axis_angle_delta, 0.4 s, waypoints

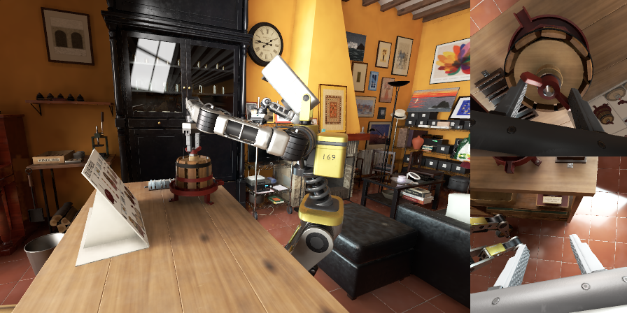R 403 -332 306, 20 43 -88, 91 -42 0, 62. L 533 130 256, 0 0 -100, -8 100 0, 62. Base. Camera -98 976 425, 43 -88 -20, -90 -44 2

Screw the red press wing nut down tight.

right position: 0.0 0.1 0.0; rotation: 0.07 -0.12 -0.99 0.9
left position: -0.1 -0.1 0.0; rotation: 0.00 0.00 -1.00 9.8; gripper: 6.2
base: 0.0 0.0 0.0
